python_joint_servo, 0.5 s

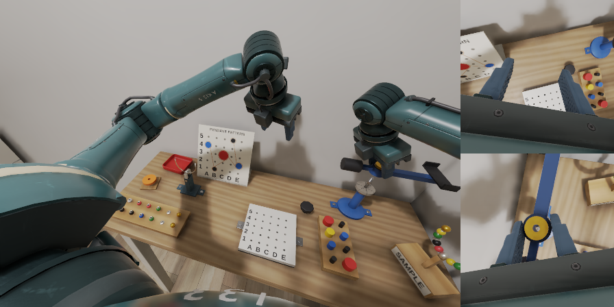R joints 93 9 -91 69 63 -101 -73, 596 -94 192, 33 -40 -85, -77 -64 0, 35. L joints 77 41 -55 114 -115 102 52, 501 164 268, 49 -7 -87, -15 -99 -1, 62. Torso joints 374. Base. Head 33 39. Camera 101 47 513, 65 42 -63, 55 -84 0
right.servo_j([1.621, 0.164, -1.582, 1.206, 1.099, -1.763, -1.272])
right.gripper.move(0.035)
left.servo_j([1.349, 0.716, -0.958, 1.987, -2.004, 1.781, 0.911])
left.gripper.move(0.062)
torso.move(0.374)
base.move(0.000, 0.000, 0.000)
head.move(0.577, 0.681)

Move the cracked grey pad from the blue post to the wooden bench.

right.servo_j([1.756, 0.239, -1.681, 1.556, 1.297, -1.818, -1.001])
right.gripper.move(0.025)
left.servo_j([1.350, 0.717, -0.958, 1.989, -2.003, 1.782, 0.912])
head.move(0.575, 0.681)
